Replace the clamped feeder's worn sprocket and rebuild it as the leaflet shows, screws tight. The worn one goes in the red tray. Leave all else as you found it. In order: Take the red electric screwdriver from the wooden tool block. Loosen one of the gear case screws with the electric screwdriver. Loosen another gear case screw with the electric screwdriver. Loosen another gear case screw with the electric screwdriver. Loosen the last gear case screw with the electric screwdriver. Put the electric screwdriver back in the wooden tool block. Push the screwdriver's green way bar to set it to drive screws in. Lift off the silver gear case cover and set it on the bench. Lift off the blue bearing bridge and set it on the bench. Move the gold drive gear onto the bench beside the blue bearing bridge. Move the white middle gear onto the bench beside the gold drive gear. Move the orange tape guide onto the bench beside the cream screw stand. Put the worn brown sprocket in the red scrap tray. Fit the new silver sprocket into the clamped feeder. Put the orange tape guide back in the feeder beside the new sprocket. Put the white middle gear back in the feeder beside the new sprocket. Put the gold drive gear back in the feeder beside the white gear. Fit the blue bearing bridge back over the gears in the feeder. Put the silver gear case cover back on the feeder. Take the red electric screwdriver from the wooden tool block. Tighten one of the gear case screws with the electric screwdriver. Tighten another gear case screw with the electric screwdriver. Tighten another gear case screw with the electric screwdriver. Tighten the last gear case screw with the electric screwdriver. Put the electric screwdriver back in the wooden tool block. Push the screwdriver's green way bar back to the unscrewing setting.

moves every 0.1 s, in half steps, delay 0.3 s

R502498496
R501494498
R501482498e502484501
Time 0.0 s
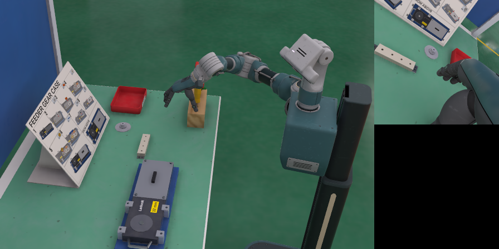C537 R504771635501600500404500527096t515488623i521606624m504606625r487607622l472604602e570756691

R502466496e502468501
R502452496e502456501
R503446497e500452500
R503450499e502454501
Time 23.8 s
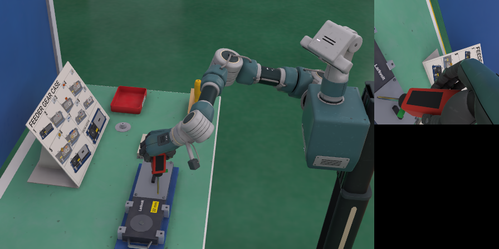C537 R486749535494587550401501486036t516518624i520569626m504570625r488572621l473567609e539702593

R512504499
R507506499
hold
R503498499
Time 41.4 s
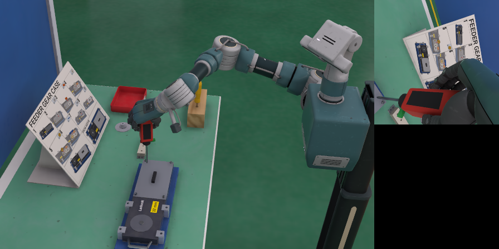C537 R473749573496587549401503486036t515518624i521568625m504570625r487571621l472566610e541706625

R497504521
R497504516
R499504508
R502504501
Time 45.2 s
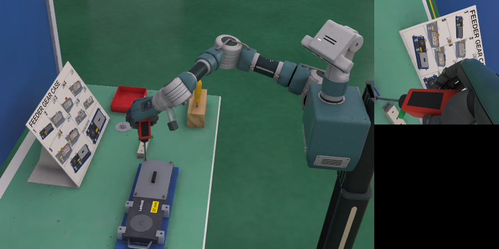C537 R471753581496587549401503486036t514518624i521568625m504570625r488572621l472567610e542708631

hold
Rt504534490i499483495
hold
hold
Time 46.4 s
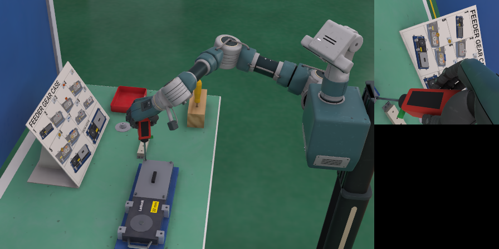C537 R471753581496587549401503486036t515518624i521568625m504570625r488571621l472567610e542708631

hold
hold
hold
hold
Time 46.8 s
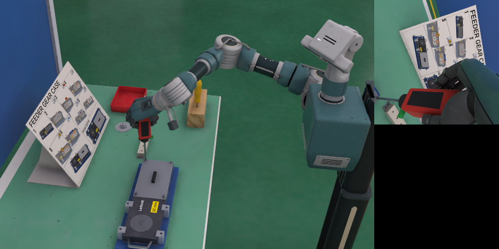C537 R471752581496587549401503486036t515518624i521568625m504570625r488571621l472567610e542708631

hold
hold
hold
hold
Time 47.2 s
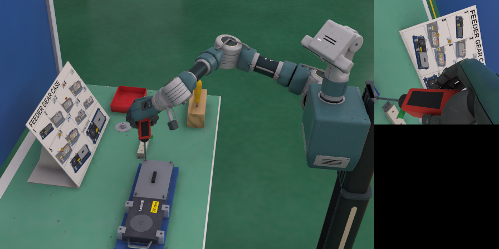C537 R471752581496587549401503486036t515518624i521568625m504570625r488571621l472567610e542708631

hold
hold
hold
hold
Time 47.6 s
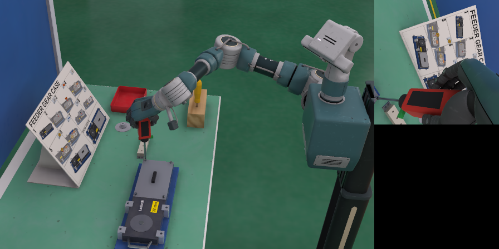C537 R471752581496587549401503486036t515518624i521568625m504570625r488571621l472567610e542708631

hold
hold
Rl501498499
hold
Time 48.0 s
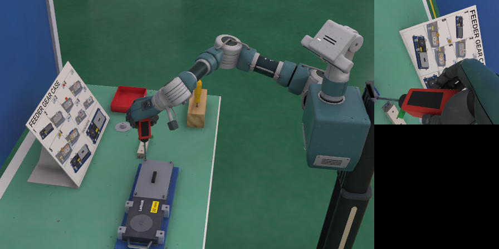C537 R471752581496587549401503486036t515518624i521568625m504570625r488571621l472567610e542708631

hold
hold
hold
R503506499
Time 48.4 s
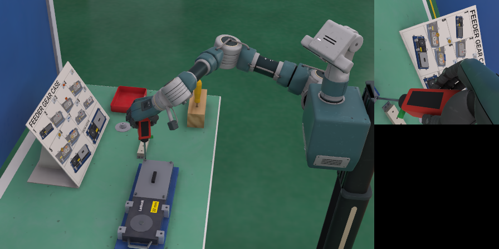C537 R471752581496587549401503486036t515518624i521568625m504570625r488571621l472566609e542708631

R503504499
R503502499
R503498499
hold
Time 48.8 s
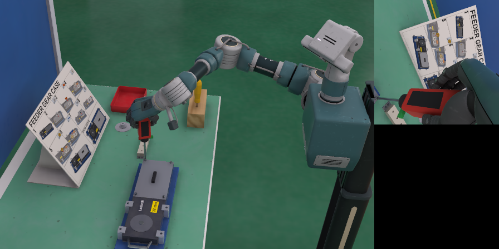C537 R471752581496587549401503486036t515518624i521568625m504570625r488571621l472566609e542708631

R503496497
R503494497
R503492497
R503490499t500534490
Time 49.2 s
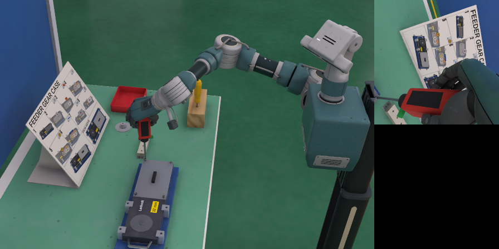C537 R471752581496587549401504486036t516518624i521569625m504570625r488571621l472566609e542708631

R503488497
R503472497
R504452500
R507436505
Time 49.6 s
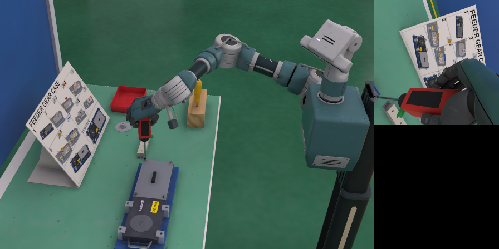C537 R471751581496587549401504486036t517518624i521569625m504570625r488571621l472566609e543707631

R511426514500502500500
R516414524500504500500
R520404535500506500500e519468517
R522400540500506500500t499533490e521466518
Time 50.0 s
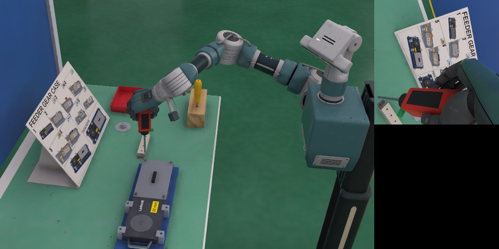C537 R472743582496587549401503486036t517518624i521569625m504570625r488571621l472566609e544703631

R524402541500506500500
R526406544502506501500
R529412550502506501500
R532420562500506500500
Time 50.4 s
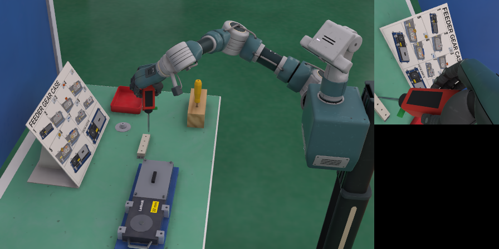C537 R475723590498587548401503490036t516518624i521569625m504570625r488571621l472566609e548695635

R538430573500506500500e546464540
R543446582502510501500e552468547
R546456585502514501500t498533490e554474547
R545470587501514498500e555484550
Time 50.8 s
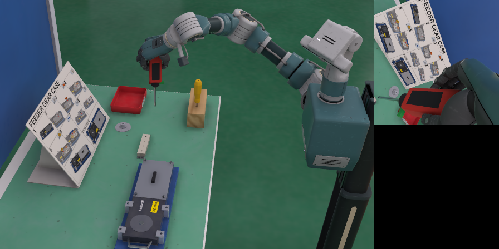C537 R481704601500587549400503494036t516518624i521569625m504570625r488571621l472566609e555687641

R546482590501514498500e555498554
R547490592500514500500e552510555
R547494592502512501500e557510555
R548502591502512501500e563508551
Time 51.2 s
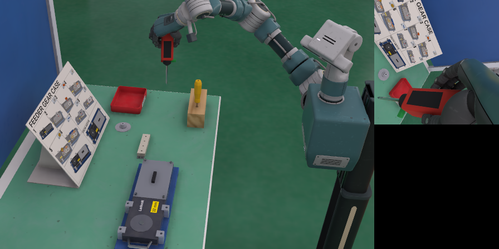C537 R491695621504587549400503503036t516518624i521569625m504570625r488571621l472566609e567681651

R548508591500514500500e559516550
R546520590501514498500
R543532586501514498500
R542546579500512500500
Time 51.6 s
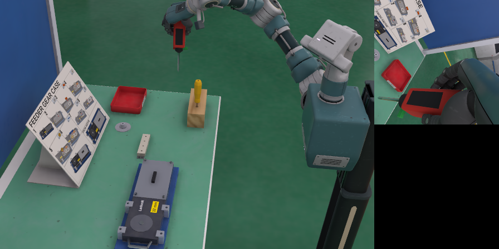C537 R501695642508587548401502513036t516518624i521569625m504570625r488571621l472566609e580683663

R540558574502508501500
R534572563503506499500
R529582554501506498500
R524588545500506500500
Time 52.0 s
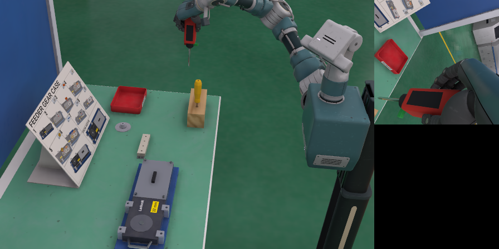C537 R510702661513587547403503523036t515518624i521569625m504570625r488571621l472566609e591691674

R522590540500506500500
R522590536500506500500
R521586533
R516570524500502500500
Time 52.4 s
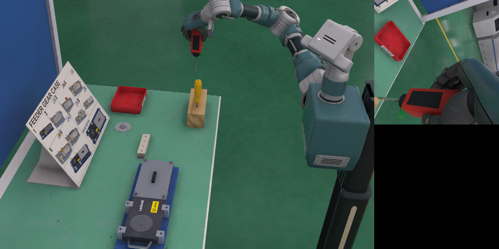C537 R517720675515587547404503527036t515518624i521569625m504570625r488571621l472566609e602703682

R511552516500502500500
R507534505502502501500
R504520502
R501508498
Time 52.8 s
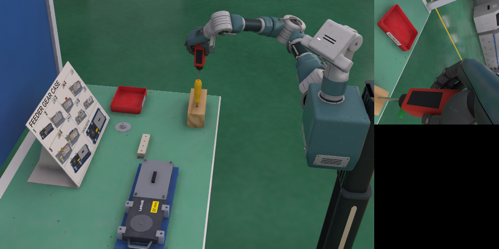C537 R521739682517587546405503530036t515518624i521569625m504570625r488571621l472566609e610713685

R502500496
Rt497533490m501490497
hold
hold
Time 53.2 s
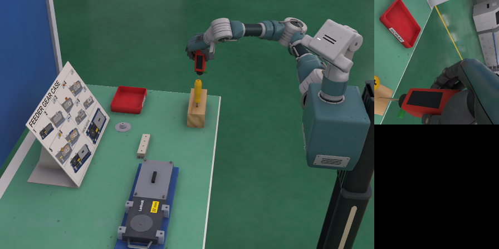C537 R521745684517587546405502531036t515518624i521569625m504570625r488571621l472566609e611715685

R502504496498498499500
R502510496497498501500
R503514497
R503516497
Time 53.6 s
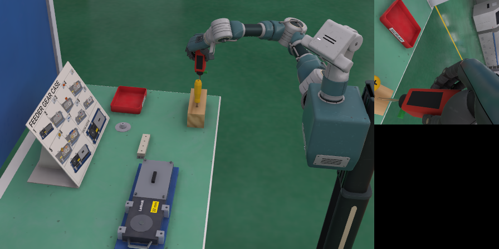C537 R521745684517587546405502531036t515518624i521569625m505570625r488572621l472567609e611715685

R502516496
R502512496
R502504496
hold
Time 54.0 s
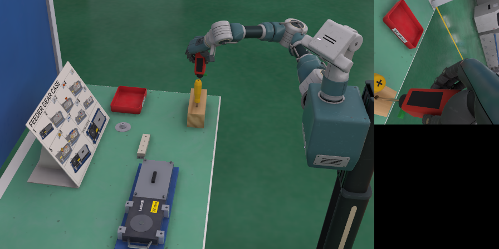C537 R521748683516588545405502530036t514518624i521569625m505570625r488572621l472567609e612716686

hold
R502512496t499533490l502499500
R502528496
R503540497
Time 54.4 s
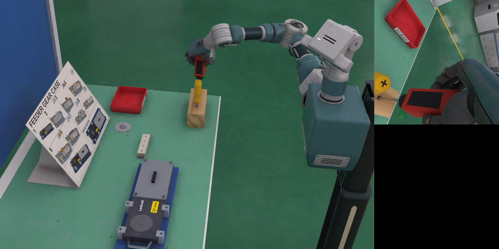C537 R521750683516588545405502530036t515518624i521569625m505570625r488572621l472567609e613717686

R502540496
R502534496
R503524497
R503518497
